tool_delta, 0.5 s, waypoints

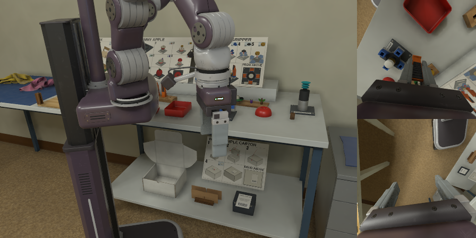R 60 277 532, 0 100 0, -14 0 99, 94. L 128 377 1417, -1 100 1, -16 -1 99, 23. Base. Camera 557, -2 39 92, 100 5 0

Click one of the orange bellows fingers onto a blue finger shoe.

R500500500500500500500 L412393507500499555477 B500500500
